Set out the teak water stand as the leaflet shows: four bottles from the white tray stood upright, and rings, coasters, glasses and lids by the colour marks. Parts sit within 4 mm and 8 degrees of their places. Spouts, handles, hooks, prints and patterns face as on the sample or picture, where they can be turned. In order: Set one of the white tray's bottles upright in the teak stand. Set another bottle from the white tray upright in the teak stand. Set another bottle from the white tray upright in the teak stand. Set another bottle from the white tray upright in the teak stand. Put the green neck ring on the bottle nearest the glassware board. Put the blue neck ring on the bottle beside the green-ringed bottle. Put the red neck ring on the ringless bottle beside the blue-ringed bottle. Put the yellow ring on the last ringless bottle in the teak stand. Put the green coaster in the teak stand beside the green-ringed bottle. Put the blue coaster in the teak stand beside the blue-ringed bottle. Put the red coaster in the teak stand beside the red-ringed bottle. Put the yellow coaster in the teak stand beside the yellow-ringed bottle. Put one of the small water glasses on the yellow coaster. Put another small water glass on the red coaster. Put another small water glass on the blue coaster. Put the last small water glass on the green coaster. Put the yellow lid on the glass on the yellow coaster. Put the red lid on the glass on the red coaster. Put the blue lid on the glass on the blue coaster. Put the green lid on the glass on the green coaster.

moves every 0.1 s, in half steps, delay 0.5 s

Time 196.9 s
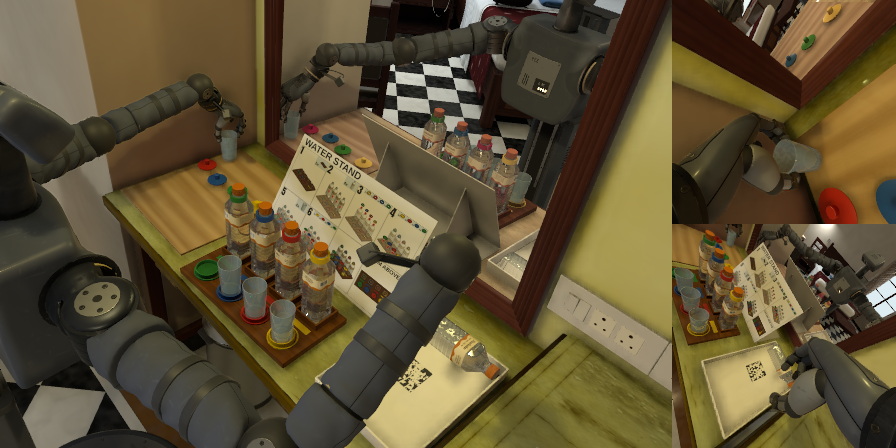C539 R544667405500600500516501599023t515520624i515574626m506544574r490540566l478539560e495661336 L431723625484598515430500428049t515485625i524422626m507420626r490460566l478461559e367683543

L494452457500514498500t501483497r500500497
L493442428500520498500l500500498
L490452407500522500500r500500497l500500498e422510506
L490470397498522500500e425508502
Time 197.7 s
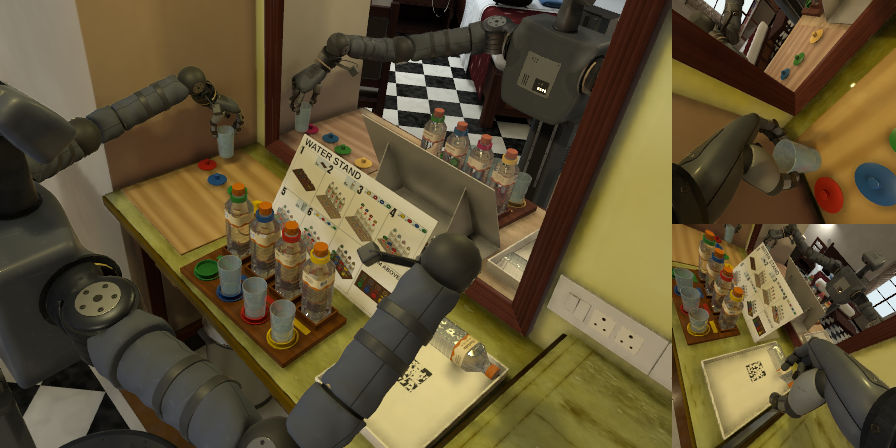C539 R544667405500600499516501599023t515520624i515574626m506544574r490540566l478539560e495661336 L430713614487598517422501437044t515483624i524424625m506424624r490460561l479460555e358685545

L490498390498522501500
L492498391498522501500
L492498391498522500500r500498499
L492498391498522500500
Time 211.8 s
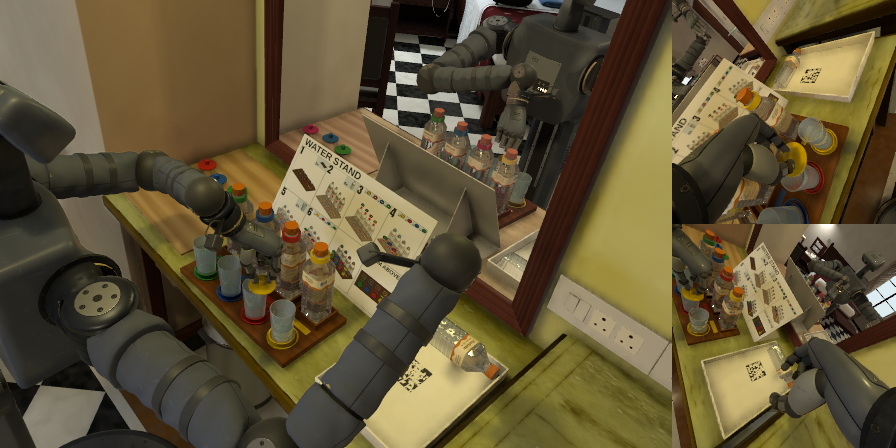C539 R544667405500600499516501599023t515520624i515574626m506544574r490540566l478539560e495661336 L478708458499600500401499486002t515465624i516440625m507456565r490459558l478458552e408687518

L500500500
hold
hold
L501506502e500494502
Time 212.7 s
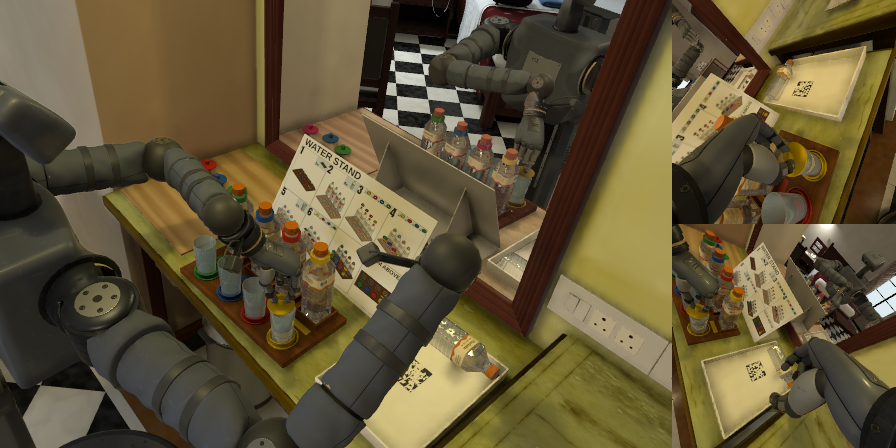C539 R544667405500600500516501599023t515520624i515574626m506544574r490540566l478539560e495661336 L487710449500600500401500487002t515465624i516440625m507456565r490459558l478458552e416675512

Lt500502500i500498500r500501500
Lt500503499i499497499
Lt500504500i499496500
Lt500505500i499496500m500501503r500500502l500500502
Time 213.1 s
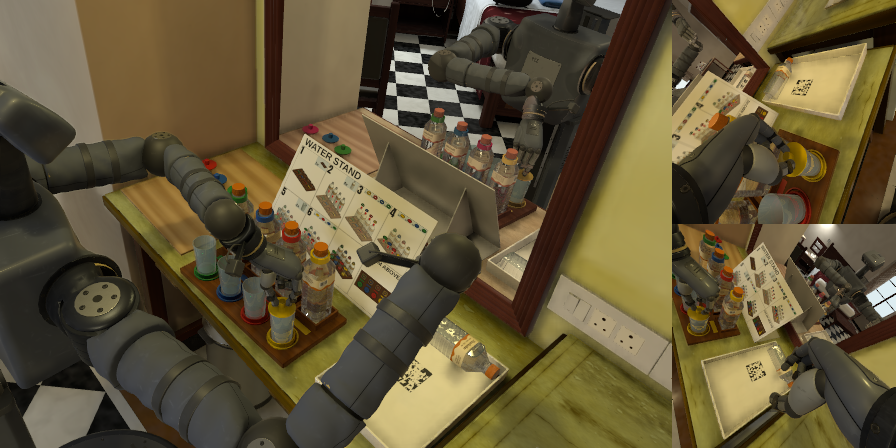C539 R544667405500600499516501599023t515520624i515574626m506544574r490540566l478539560e495661336 L487712449500600500401500487003t515466624i516440626m507456565r490458558l478458552e416672512

Li500497500m500502504r500499504l501502505
Lm500500507r500501506l500501504
L498496501r500500504l500500503
L498484501l500500502e499472504
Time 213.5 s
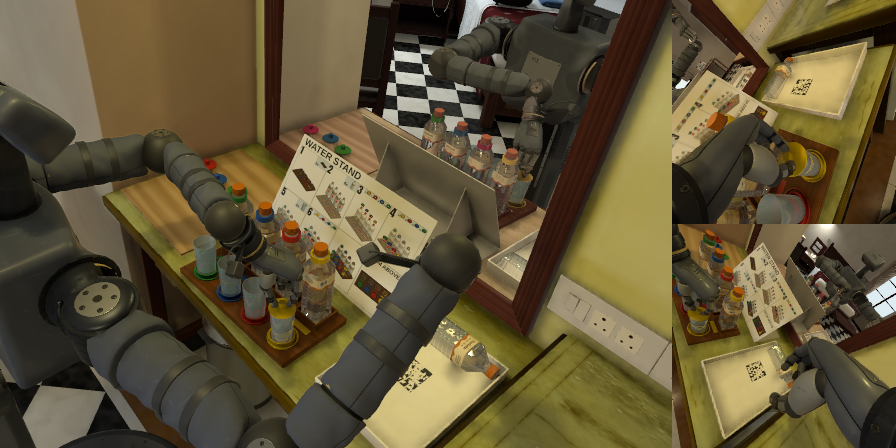C539 R544667405500600500516501599023t515520624i515574626m506544574r490540566l478539560e495661336 L487713449500600500401500487006t515468624i515438625m507456565r490459558l478459552e416670512

L494470507502496500500m499500502r500500502e499452506
L472468528502488500500m499500502r500500502e485458521
L446474553501480502500l500500501e467472541
L431480572501474502500m500500501r500500501
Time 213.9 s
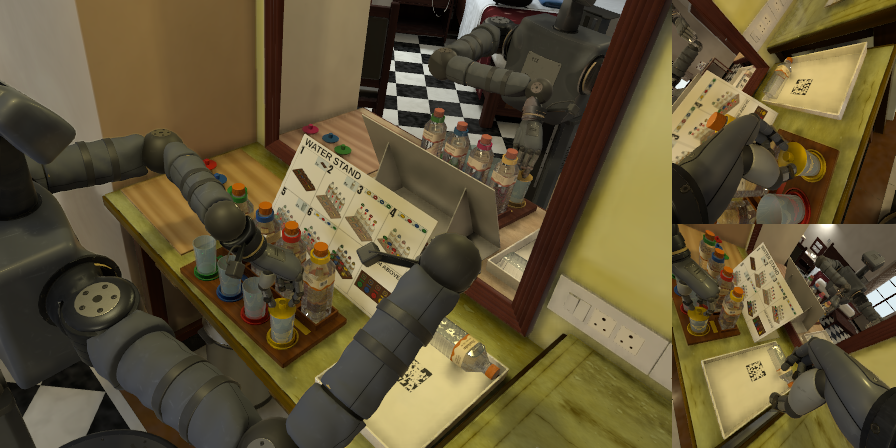C539 R544667405500600500516501599023t515520624i515574626m506544574r490540566l478539560e495661336 L487713449500600500401500487012t515472624i515434625m507457570r490459562l478460556e416670512

L428484577501472502500
L428492577501472502500l501501501
L428496577501474502500
L426500576501474504500e436496550
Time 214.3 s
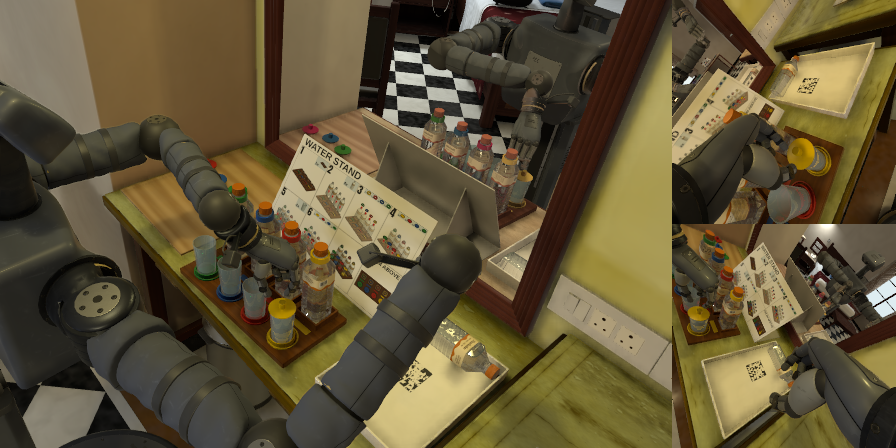C539 R544667405500600500516500599023t515520624i515574626m506544574r490540566l478539560e495661336 L483708453499600501402500481012t515472624i515434625m506457573r490459565l478460558e415663515

L426504576501472504500e433492547
L425508578503472505500
L426512576503472503500
L428510575501472502500
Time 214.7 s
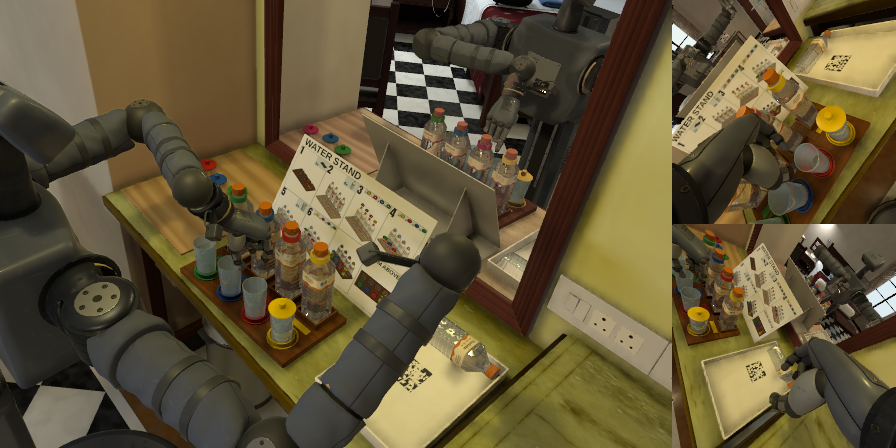C539 R544667405500600500516500599023t515520624i515574626m506544574r490540566l478539560e495661336 L468705469498600501408499462012t515473624i515434625m506457574r490459566l478460559e404661526

L428512575501472504500
L428512577501472504500
L429512579503472503500e409502527
L436510583503472503500e408500521
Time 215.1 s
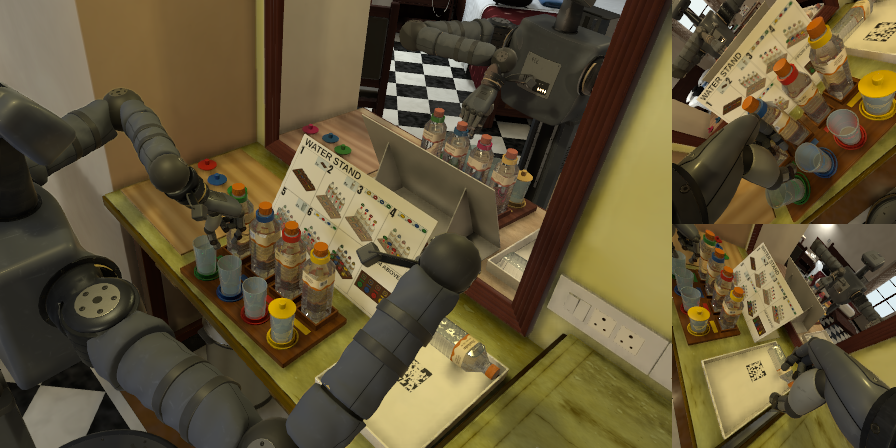C539 R544667405500600500516501599023t515520624i515574626m506544574r490540566l478539560e495662336 L452706486496600502417498444012t515473624i515434625m506457574r490459566l479461559e389660537

L444510587503472503500e410504515
L453514591501472504500e416506508
L462514596501472502500e425504502
L473512601503472503500
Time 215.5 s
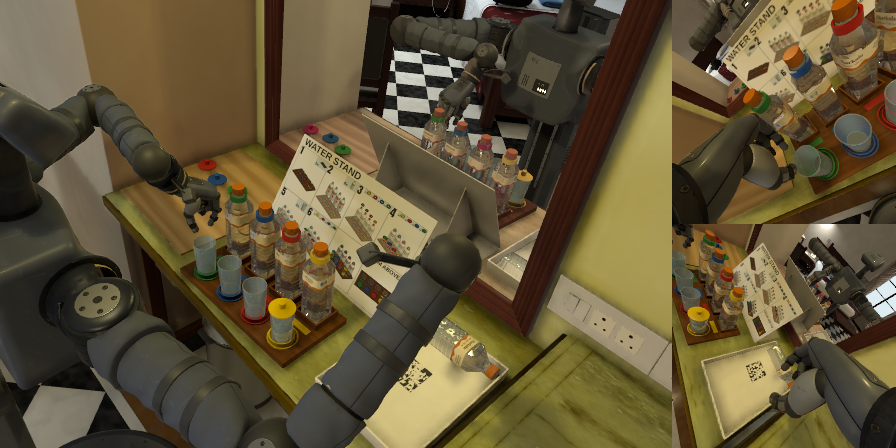C539 R544667405500600500516500599023t515520624i515574626m506544574r490540566l478539560e495661336 L436708502494600501431497428012t515473624i515434625m506457574r490459566l479461559e372663544

L479510602503472503500
L487512604501472502500
L493512605501474502500
L495510606503474503500
